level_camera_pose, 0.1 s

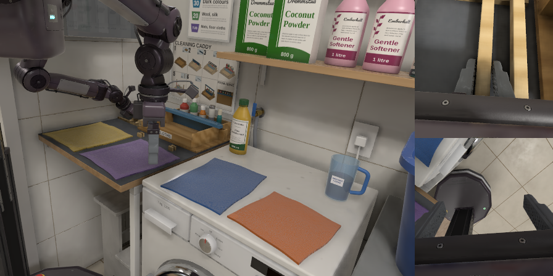R -109 277 647, 0 100 0, 19 0 -98, 110. L -309 456 1429, 45 70 55, 77 0 -63, 23. Base. Camera 1321, 3 35 94, 100 -8 0
R473569412500600500519500402110 L423614607545570555577500437023 B500500500

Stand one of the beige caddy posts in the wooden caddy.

L423614607545571555577500437000
